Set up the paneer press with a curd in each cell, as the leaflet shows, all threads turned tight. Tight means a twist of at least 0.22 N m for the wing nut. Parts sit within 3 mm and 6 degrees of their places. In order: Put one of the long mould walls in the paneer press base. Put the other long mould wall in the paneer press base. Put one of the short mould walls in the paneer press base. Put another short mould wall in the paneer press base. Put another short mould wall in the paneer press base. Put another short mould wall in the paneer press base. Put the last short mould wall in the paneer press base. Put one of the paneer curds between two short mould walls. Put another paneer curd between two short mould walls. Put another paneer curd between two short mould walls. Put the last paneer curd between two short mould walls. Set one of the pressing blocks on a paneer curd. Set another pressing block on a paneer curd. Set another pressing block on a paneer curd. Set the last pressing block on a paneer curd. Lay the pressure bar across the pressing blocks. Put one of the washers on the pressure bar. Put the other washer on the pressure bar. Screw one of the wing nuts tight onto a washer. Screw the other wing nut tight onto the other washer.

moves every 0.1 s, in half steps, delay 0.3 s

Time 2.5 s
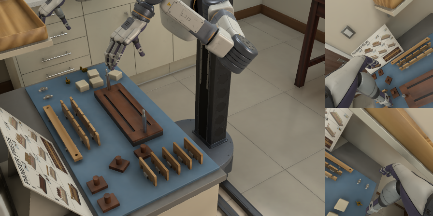C537 R386666597500600500415500448096t515488623i521606624m504606625r487607622l472604602e402656684 L466652515500600500585500553096t515512623i521394624m504394625r487393622l472396602e553650515

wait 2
Li501500500r500511501l500502501
Li502500500m501500500r500542494l502524507
Li502500500m502500500r502563467l506554496
Lr503550448l507560468
Ll505537455
Ll501511465
Ll500500486
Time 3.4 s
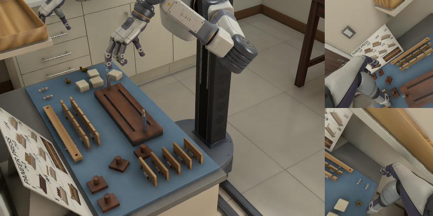C537 R386666597500600500415500448096t515488623i521606624m504606625r487607622l472604602e402656684 L466652515500600500585500553096t515512623i523395624m505394625r488451602l476439605e553650515

Lr500499495l500499494
hold
Ri501500500r500489501l500498501 Lr500500498
Ri502500500m501500500r500458494l502476507 Lr500500499
Ri502500500m502500500r502437467l506446496
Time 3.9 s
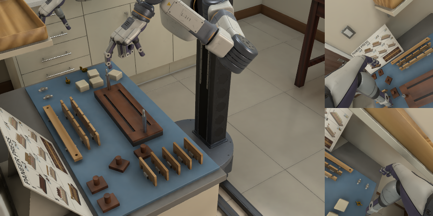C537 R386666597500600500415500448096t515488623i521606624m504606625r487607622l472604602e402656684 L466652515500600500585500553096t515512623i523394624m506394625r490460568l479461561e553650515

Rm502500500r503450448l507440468
Rl505463455
Rl501489465
Rl500500486
Rt500501500i500499500m500499500r500501495l500501494
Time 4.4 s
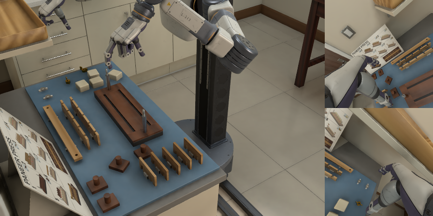C537 R386666597500600500415500448096t515488623i523605624m506606625r490540580l478541586e402656684 L466652515500600500585500553096t515512623i523394624m506394625r490460566l479461560e553650515

R508512499t500512501i500485501m500488500
R520528499
R534554499t500514501i501487500m500488500
R548574499t500512500i501489500m500488500
R556586497t500513500i500488500m500488500
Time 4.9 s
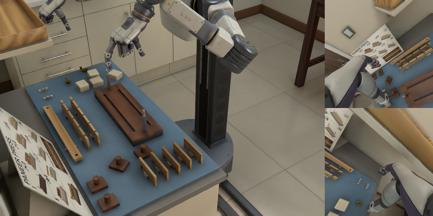C537 R387667597500600500415500448088t515495624i523596626m506599625r490540567l478539560e402657684 L466652515500600500585500553096t515512623i523394624m506394625r490460566l479461560e553650515

R558588497t500512500i500488500m500488500
R548572497t500511500i500488500m500488500
R538556498t500510500i500488500m500488500
R522532499t500509500i500489500m500488500
Rt500510500i500495500m500493500
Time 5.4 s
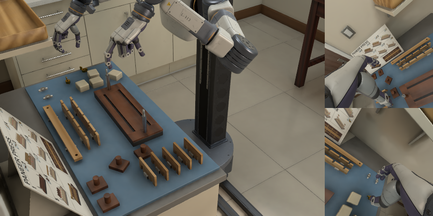C537 R399686597500600500415500448050t515514624i524577625m506581625r490540566l479539560e404668685 L466652515500600500585500553096t515512623i523394624m506394625r490460566l479461560e553650515

Rt500503500i500497500m500495500
Rt500504500m500496500
Rt500502499i500498499m500498499
Rt500501500i500499500m500499500 B500501500
Rt500506499i499497500m500497499r500500499l500500499 B500508500
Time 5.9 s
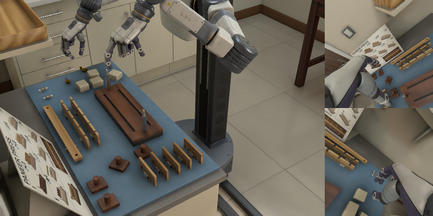C537 R403691596500600500415500448025t515526625i524565626m506567626r490540566l479539560e405673685 L466652515500600500585500553096t515512623i523394624m506394625r490460566l479461560e553650515

Rt501511497i499495499m500494498r500500497l501500497 B500520500
Rt500501500i500501500m501500500r499500500l501500500 B500535500
Rm500502501r500500501l500500501 B500547500
B500556500
B500561500
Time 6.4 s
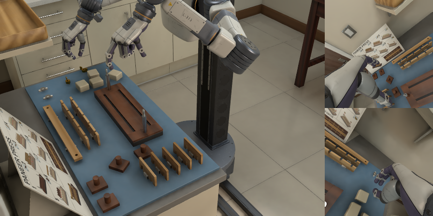C537 R405691593501600499415500448011t516535623i523560625m506561624r490540565l479539558e407672682 L468651512500600500585500553096t515512623i523394624m506394625r490460566l479461560e555650512

Rm500501500 B500563500
B500562500
B500557500
B500548500
B500539500
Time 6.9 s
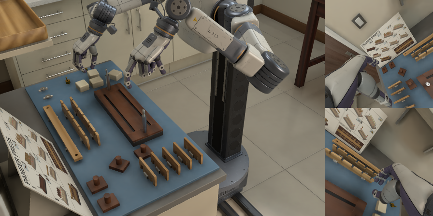C537 R422691566500600500415500448019t515530624i524564625m506564625r490540566l478539560e422672658 L484651484500600500585500553096t515512623i523394624m506394625r490460566l479461560e571650488

B500526500
B500512500
hold
hold
hold
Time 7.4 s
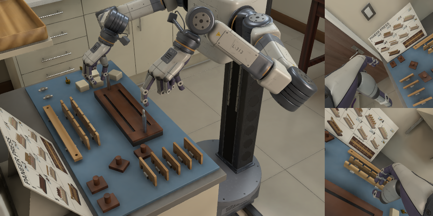C537 R434691547500600500415500448020t515530624i524564625m506564625r490540566l478539560e435672637 L496652465500600501585500553096t515512623i523394624m506394625r490460566l479461560e583650467

hold
hold
R502500498
hold
hold
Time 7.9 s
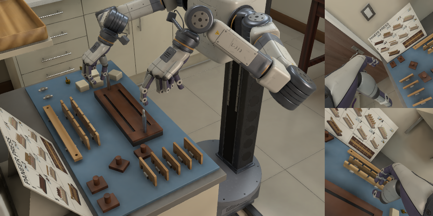C537 R433691548500600500415500448020t515530624i524564625m506564625r490540566l478539560e435672637 L496652467500600500585500553096t515512623i523394624m506394625r490460566l479461560e583650467

hold
hold
R482518487 L498520484t500491501i500512501m500509500
R460538474 L495540468t500488501i500515501m500512500
R439560459 L492566449t500486501i501513500m500512500
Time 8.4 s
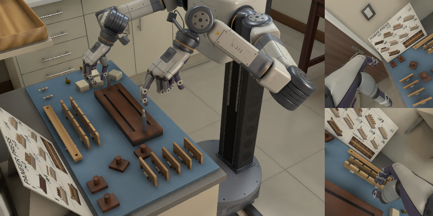C537 R433691548500600500415500448020t515530624i524564625m506564625r490540566l478539560e435672637 L496652466500600500585500553096t515512623i523394624m506394625r490460566l479461560e584650467

R427570449 L490580437t500488500i501511500m500512500
R421578445 L491590431t500487500i500512500m500512500
R419576446 L491592429t500488500i500512500m500512500
R435562457 L491590431t500489500i500512500m500512500
R453544469e508504472 L489590431t500490500i500512500m500512500
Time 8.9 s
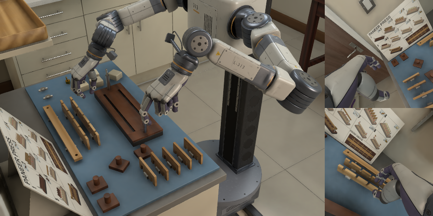C537 R421703539501600500415501448020t515530624i524564625m506565625r490540566l478539560e436676634 L494665456500600500585500553067t515495624i524414625m506411625r490460566l479461560e588654467

R475524484e502498488 L489590431t500491500i500512500m500512500
R491508493 L490586435t500491500i500506500m500511500
L494570446t500491500i500504500m500505500
L496548464t500496500m500504500
L497524480i500501500m500501500
